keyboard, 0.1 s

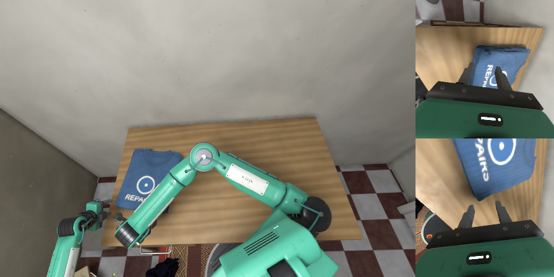R -309 914 209, 10 84 52, 18 -53 83, 50. L -534 919 237, 7 84 54, 11 -54 83, 50. Base. Camera 1049, -7 84 54, 100 8 0

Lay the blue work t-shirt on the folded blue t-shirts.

R> d7 r7 k1 e2 L> a1 r6 s1 k1
